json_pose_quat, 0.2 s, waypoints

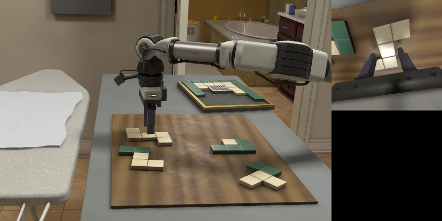R 862 -125 49, 0 0 -100, -7 -100 0, 52. Base. Camera 1121 1035 495, -24 -92 -32, -97 24 4
{"arm": {"position": [0.862, -0.125, 0.049], "rotation": [0.001, -0.999, 0.035, 0.001], "gripper": 0.052}, "base": [0.000, 0.000, 0.000]}

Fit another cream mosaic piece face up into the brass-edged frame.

{"arm": {"position": [0.861, -0.126, 0.039], "rotation": [-0.004, -0.999, 0.035, -0.002]}}
